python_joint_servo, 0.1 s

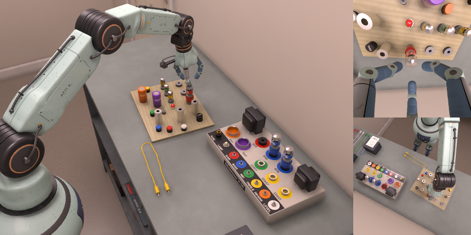R joints -22 50 61 -3 55 -34, 635 260 130, 16 5 -99, 53 84 13, 42, tips 0 -29 146, 25 15 146, -25 15 147. Torso joints 308. Base. Camera 84 -777 951, 32 68 -66, 89 -46 -4
arm.servo_j([-0.390, 0.870, 1.059, -0.057, 0.959, -0.585])
arm.gripper.move(0.042)
arm.move_thumb(0.000, -0.029, 0.146)
arm.move_index(0.025, 0.015, 0.146)
arm.move_middle(-0.025, 0.015, 0.147)
torso.move(0.308)
base.move(0.000, 0.000, 0.000)

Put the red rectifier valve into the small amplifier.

arm.servo_j([-0.390, 0.873, 1.064, -0.057, 0.950, -0.585])
